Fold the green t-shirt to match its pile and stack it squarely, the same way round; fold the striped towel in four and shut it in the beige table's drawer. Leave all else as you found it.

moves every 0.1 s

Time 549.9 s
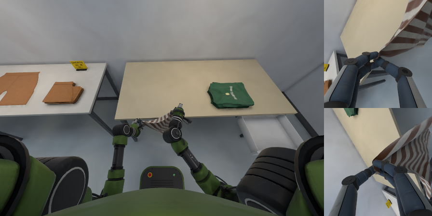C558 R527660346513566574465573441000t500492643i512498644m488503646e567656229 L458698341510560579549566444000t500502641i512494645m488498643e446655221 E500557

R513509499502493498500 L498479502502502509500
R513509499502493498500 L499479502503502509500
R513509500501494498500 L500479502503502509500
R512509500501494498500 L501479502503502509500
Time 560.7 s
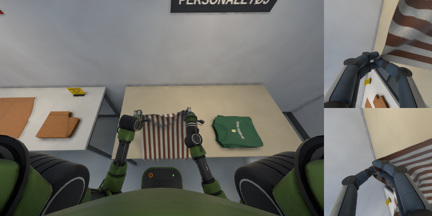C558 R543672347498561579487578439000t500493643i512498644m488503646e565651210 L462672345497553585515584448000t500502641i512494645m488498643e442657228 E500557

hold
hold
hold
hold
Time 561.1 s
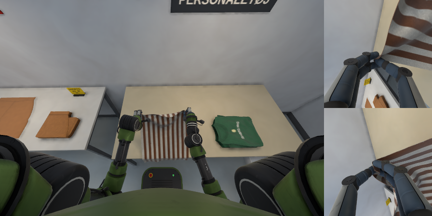C558 R543672347498562579487578439000t500493643i512498644m488503646e565651209 L462672345497553585515584448000t500502641i512494645m488498643e442657227 E500557

hold
hold
hold
hold
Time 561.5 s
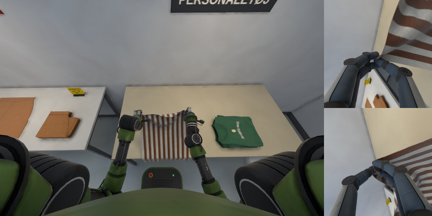C558 R543672347498561579487578439000t500493643i512498644m488503646e565651210 L462672345497553585515584448000t500502641i512494645m488498643e442657228 E500557

hold
hold
hold
hold
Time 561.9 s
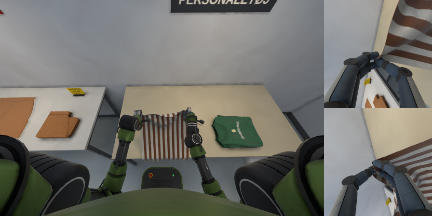C558 R543672347498561579487578439000t500493643i512498644m488503646e565651210 L462672345497553585515584448000t500502641i512494645m488498643e442657228 E500557

R500500502 L500500503
R500501506499500500500 L500501507
R501502510 L500502511
R501503513 L500503512499500500500
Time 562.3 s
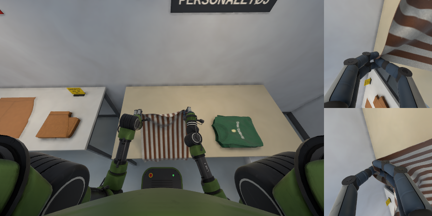C558 R543673349498562578487578438000t500493643i512498644m488503646e564652211 L462672347498553585515584448000t500502641i512494645m488498643e442657230 E500557

R501503515499500500500 L499504514
R501503515498500500500 L499504515
R501504516 L499504516499500500500
R501504517498500500500 L500504517
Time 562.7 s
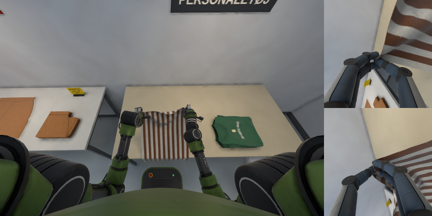C558 R543674354498563577487576437000t500493643i512498644m488503646e562654216 L462674352497554584515584447000t500502641i512494645m488498643e444658234 E500557

R502504518498500500500 L500504518499501500500
R502504519498500500500 L500505519
R502504520498500500500 L500504520499500500500
R501505520498500500500 L500505520499500500500
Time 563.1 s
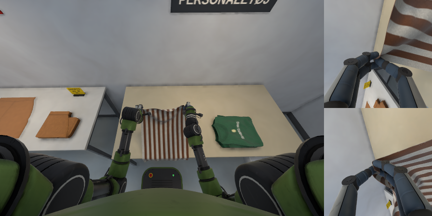C558 R544676361498565576487575435000t500493643i512498644m488503646e560656222 L462675358498555584514583446000t500502641i512494645m488498643e445658241 E500557

R501504521498500500500 L500505521498500500500
R501505521498500499500 L499505521
R502505522498501499500 L499505522
R502505522498501500500 L500506522499500500500
